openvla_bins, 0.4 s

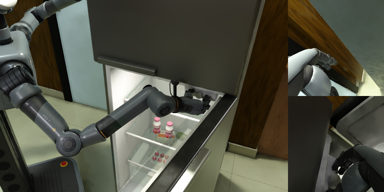R 225 -3 1052, 38 -39 84, 85 51 -15, 44, tips 17 16 124, 26 76 124, 6 77 125, -15 77 121. L -230 -443 1508, 0 82 58, -92 22 -31, 96, tips 17 13 122, 29 -106 123, 6 -107 125, -18 -107 121. Camera 1600, 0 -82 -58

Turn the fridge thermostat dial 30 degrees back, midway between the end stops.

128 128 128 128 128 128 89 128 132 128 127 123 128 128 124 128 128 124 128 128 128 128 128 128 128 255 128 128 128 128 128 128 128 128 128 128 128 128
